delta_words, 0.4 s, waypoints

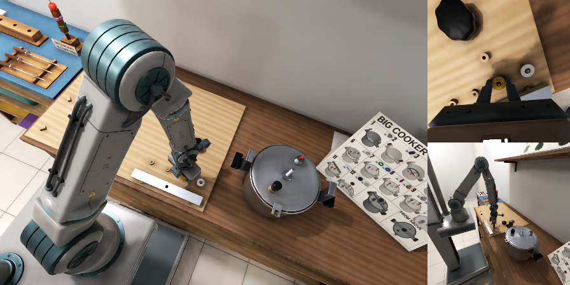R -16 817 286, 0 100 -1, 72 0 -69, 29. Base. Camera 1626, 10 88 46, 99 -11 0

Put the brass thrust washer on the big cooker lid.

R up 49 tipaway 0 close 1 B500500500
